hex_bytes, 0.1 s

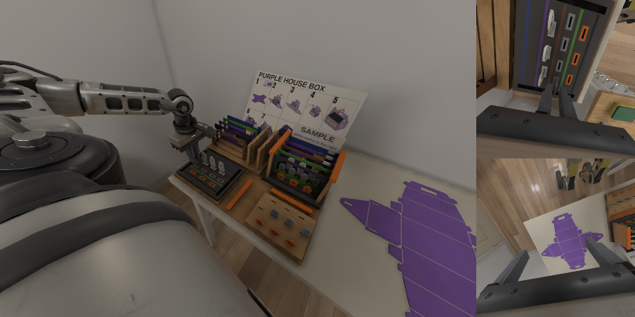R 437 54 -77, 0 100 0, -73 0 68, 110. L -160 407 415, 0 100 -1, -59 0 -81, 14. Base. Head 43 45. Camera 481, 0 71 71, 100 0 0

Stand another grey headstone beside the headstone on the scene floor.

8008008008008008000008627FF780800800800E01800800800800800
